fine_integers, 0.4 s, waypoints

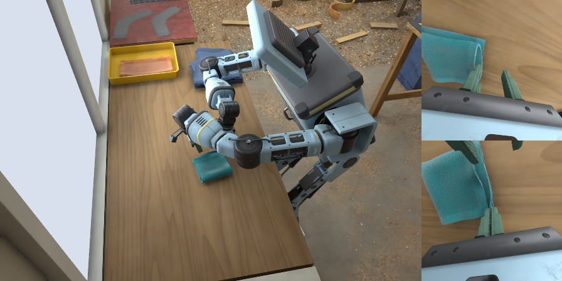R 420 -37 32, 21 15 -97, 5 -99 -14, 2. L 517 -60 61, -24 -2 -97, 5 -100 1, 44. Base. Camera 741 886 1198, -19 -63 -75, -96 29 0
41991,-3670,3224,-29771,-534,-3174,229,51725,-5954,6063,31040,785,-3868,4354,0,0,0

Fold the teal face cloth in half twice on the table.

41941,-3621,3186,-30400,-646,-3204,26,51726,-5955,6062,31036,786,-3866,4354,1,21,1
